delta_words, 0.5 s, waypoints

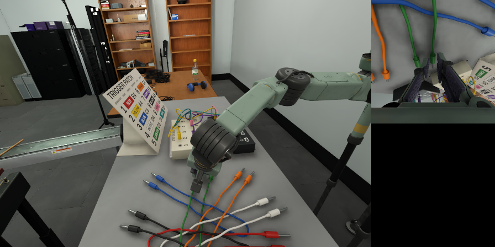R 24 413 413, -8 85 52, -92 -26 30, 18. Base. Camera 447, -3 49 87, 100 6 0

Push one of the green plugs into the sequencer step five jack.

R left 3 down 11 away 1 tipaway 0
